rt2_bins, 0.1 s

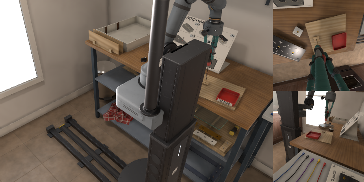R 4 -451 1062, -11 2 -99, -78 -62 8, 31. Base. Camera -528 802 1745, 52 -60 -60, -73 -68 5

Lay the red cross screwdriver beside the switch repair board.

0 128 128 127 128 128 128 255 128 128 128
